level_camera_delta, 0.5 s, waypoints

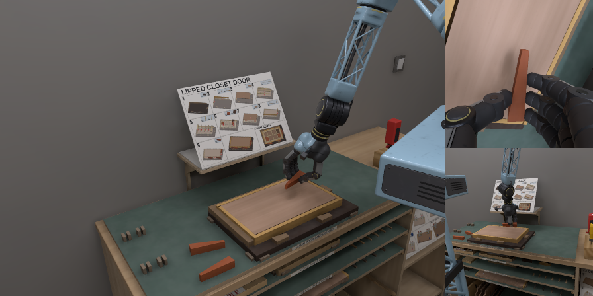R 244 619 1155, -31 92 23, -74 -39 54, 15, tips 0 -21 176, 30 18 178, 0 18 178, -30 18 179. Base. Camera 1610, -2 40 92, 100 5 0

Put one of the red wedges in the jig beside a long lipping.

R489519385506527505485t500515495i500492498m500493497r500491496 B500500500
